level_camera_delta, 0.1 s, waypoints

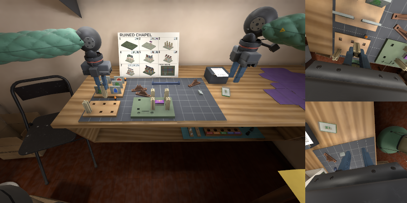R 361 281 496, 1 100 0, 1 0 -100, 34. L -239 338 506, -1 100 0, 100 1 1, 19. Camera 463, 0 65 76, 100 0 0

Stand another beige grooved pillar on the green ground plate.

R499499499500499501500 L550498506500500500481
